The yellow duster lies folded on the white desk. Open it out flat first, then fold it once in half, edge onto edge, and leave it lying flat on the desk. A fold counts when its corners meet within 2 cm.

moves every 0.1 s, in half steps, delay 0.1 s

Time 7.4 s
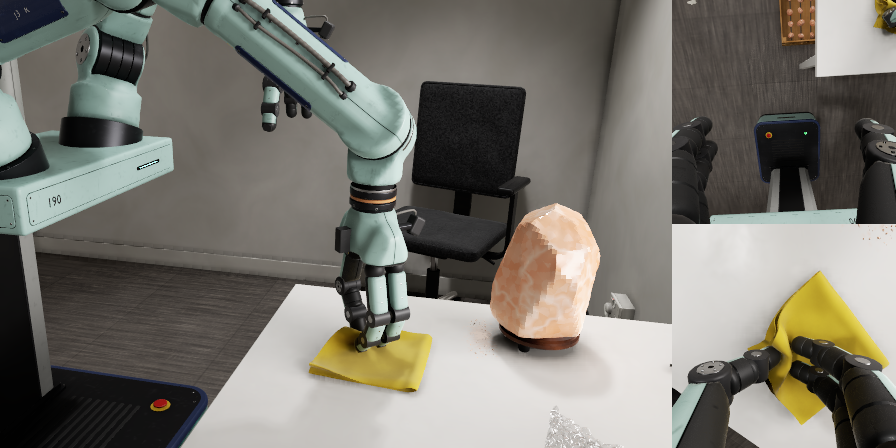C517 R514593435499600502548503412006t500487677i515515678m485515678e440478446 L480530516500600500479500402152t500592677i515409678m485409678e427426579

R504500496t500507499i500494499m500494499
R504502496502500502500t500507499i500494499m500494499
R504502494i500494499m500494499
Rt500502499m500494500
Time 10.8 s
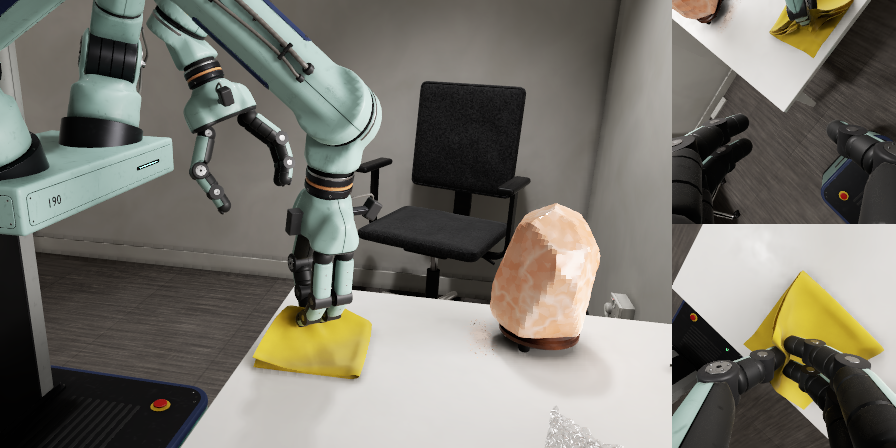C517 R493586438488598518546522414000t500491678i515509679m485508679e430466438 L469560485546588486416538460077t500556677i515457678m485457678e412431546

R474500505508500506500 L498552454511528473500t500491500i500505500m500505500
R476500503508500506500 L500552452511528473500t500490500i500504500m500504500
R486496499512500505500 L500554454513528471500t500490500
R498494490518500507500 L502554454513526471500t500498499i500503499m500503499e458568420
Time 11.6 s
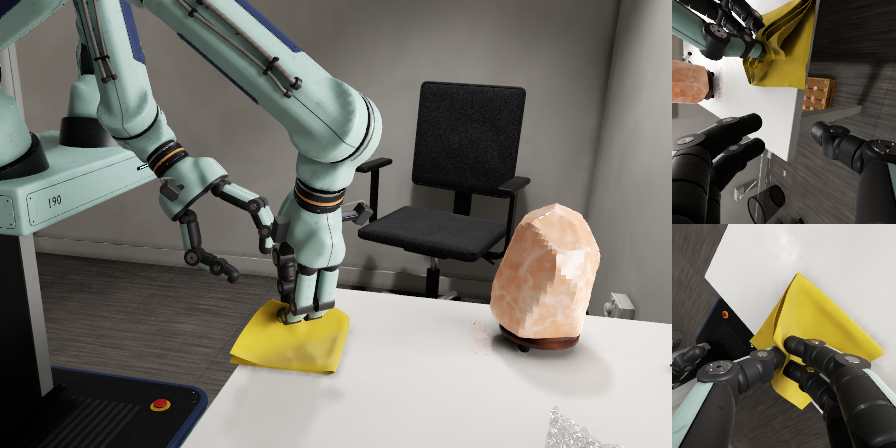C517 R489584437480591536543541420000t500491678i515509679m485508679e430474431 L469582467568570478429570502050t500539676i515466677m485467677e398456513

L502554452511528471500t500499500e510578457
L502552456511526473500e490578456
L501532472505516484500
R500500500 L502508490502506492500
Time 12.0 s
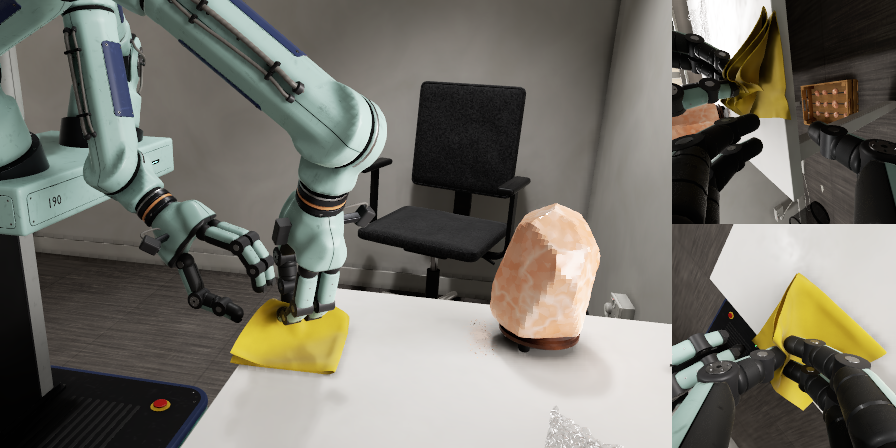C517 R489584437480591537543542420000t500491678i515509679m485508679e430475431 L470594456575558470446581522052t500538677i515464678m485464678e398471505

hold
hold
hold
hold
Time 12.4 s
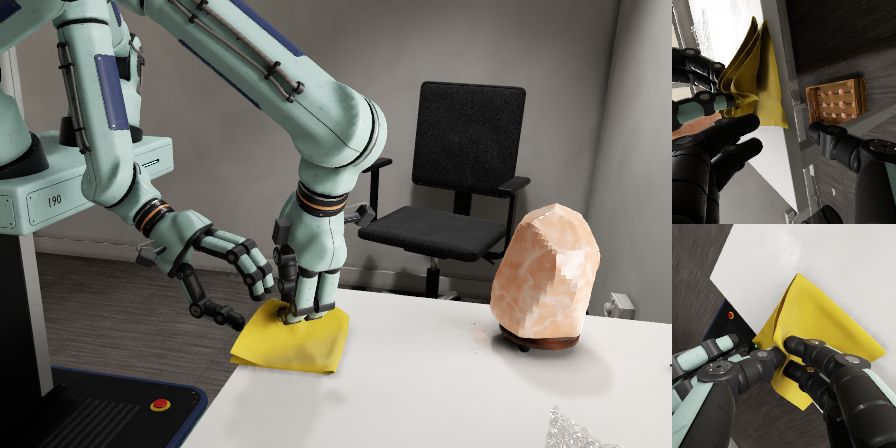C517 R489584437480591537543542420000t500491678i515509679m485508679e430475431 L470593456576557469447582522052t500538677i515464678m485464678e397471505

hold
L500500500
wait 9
L508510492
L513522485t500496500i500503500m500503500
L517528481t500499500i500501500m500501500
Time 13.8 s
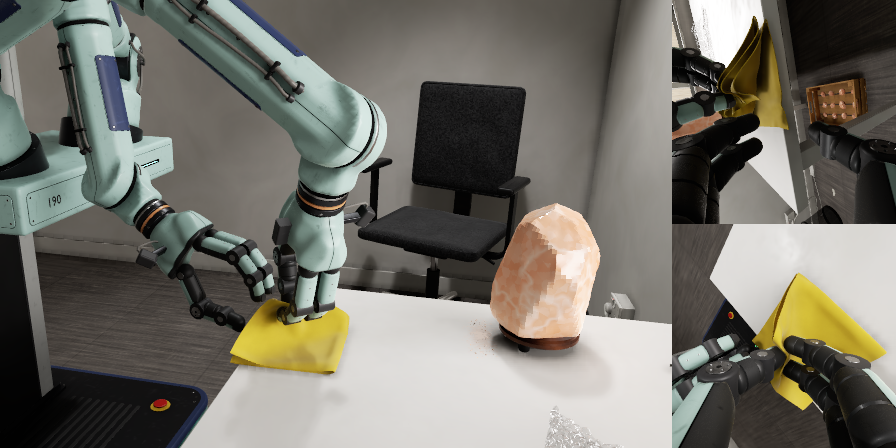C517 R489584437480591537543542420000t500491678i515509679m485508679e430475431 L471596455576557470447582522051t500538677i515464678m485464678e399474504

L515526481t500497500i500502500m500502500
L511522487t500499500
L508520492t500499500
L504518496t500501500
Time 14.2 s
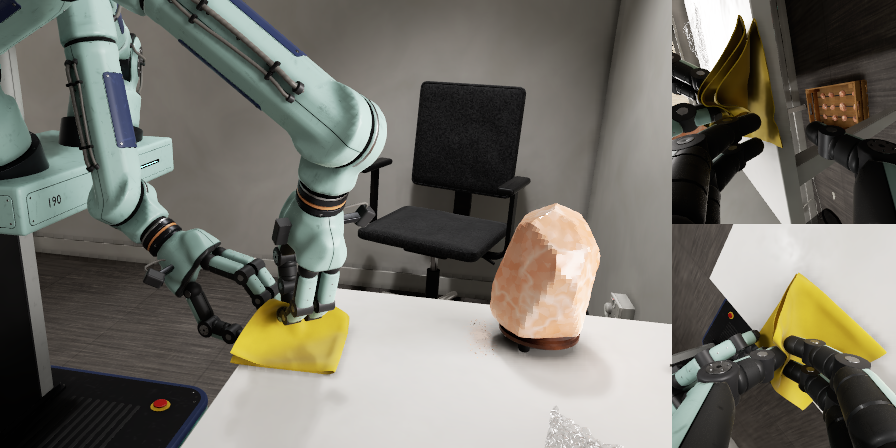C517 R489584437480591537543542420000t500491678i515509679m485508679e430475431 L474600452576557470447582522048t500535677i515465678m485466678e401480503

L500514498t500501500
hold
hold
hold
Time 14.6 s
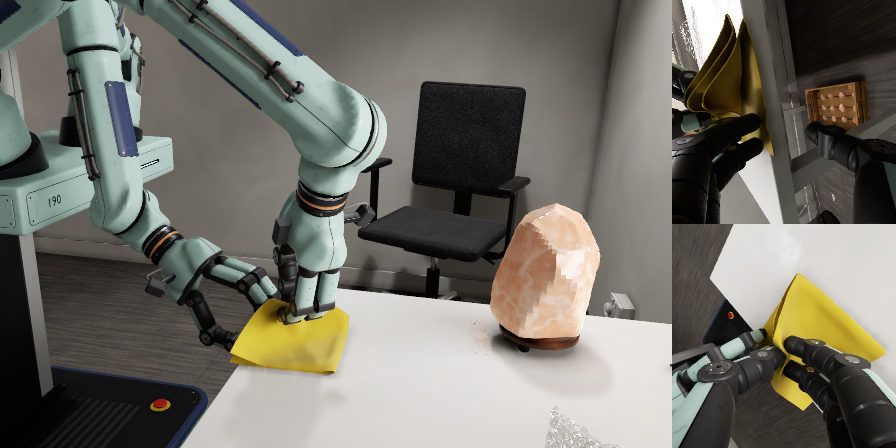C517 R489584437480591537543542420000t500491678i515509679m485508679e430475431 L474602451576557469447582521049t500536677i515465678m485465678e401481502

hold
L498500502t500497500i500504500m500504500
L498498502t500495500i500505500m500505500
L496496502
L496496502t500495500i500505500m500505500
L496496502t500495500i500505500m500505500
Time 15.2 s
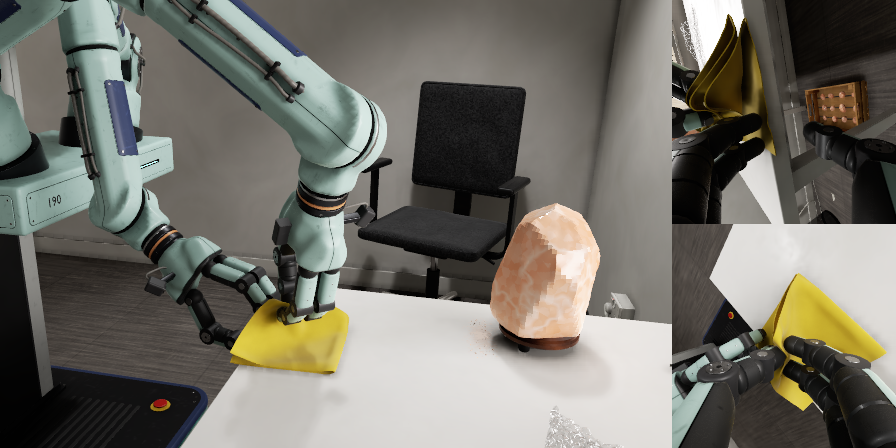C517 R489584437480591537543542420000t500491678i515509679m485508679e430475431 L474602452576557469447582522042t500532677i515468678m485467678e401480502

L496496502t500495500i500505500m500506500
L496494500t500495500i500506500m500506500
L498494500t500495500i500506500m500506500
L498494502t500495500i500506499m500506499
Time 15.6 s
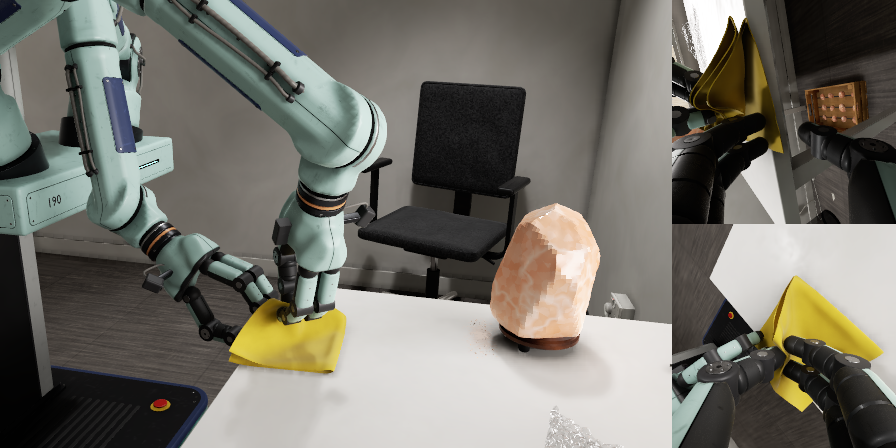C517 R489584437480591537543542420000t500491678i515509679m485508679e430475431 L473600452576557469447582522030t500525676i515474678m485473679e400479503

L498494502t500495500i500506499m500506499
L500492500t500495500i500506500m500506500e492494500
L502488500t500495500m500505500
L504486500t500495500i500504500m500505500
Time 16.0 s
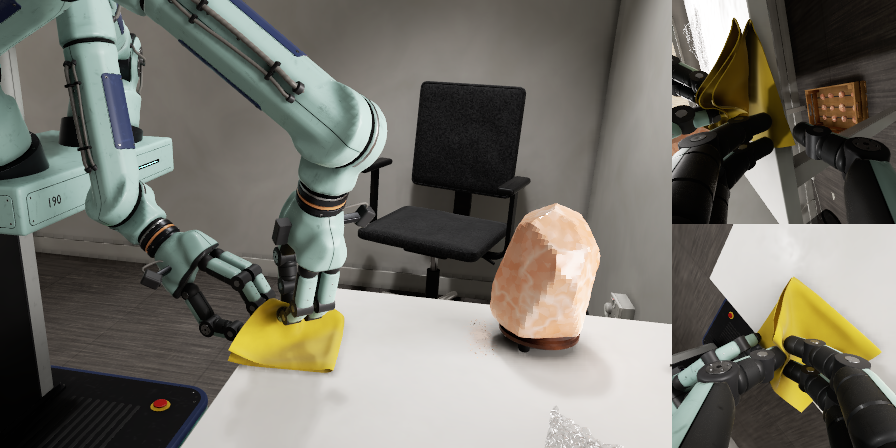C517 R489584437480591537543542420000t500491678i515509679m485508679e430475431 L473599452576557469447582522017t500519676i515480678m485479678e399478503

L504486500t500495500i500505500m500506500
L504486498t500495500i500505500m500505500
L502486498t500495500i500505500m500505500
L502490500t500495500i500505500m500505500
